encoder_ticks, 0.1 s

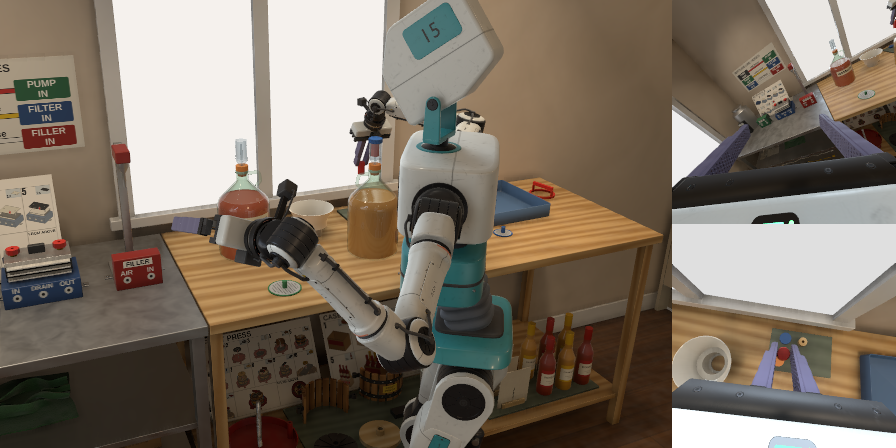R joints 101 100 -92 87 -111 77 41, 374 -735 218, 28 -38 -88, -81 -59 0, 23. L joints 5 65 52 91 116 -90 118, 426 482 452, 73 -63 -27, -67 -61 -41, 128. Torso joints 386. Base. Camera -25 1582 950, 19 -91 -38, -98 -21 1
3196,3185,999,3035,790,2922,2518,23,2105,2791,2643,3080,3363,1019,3392,128,386,0,0,2048

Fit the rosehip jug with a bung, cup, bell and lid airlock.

3201,3152,1037,3070,799,2970,2520,18,2105,2791,2643,3080,3363,1020,3391,128,386,0,0,2048
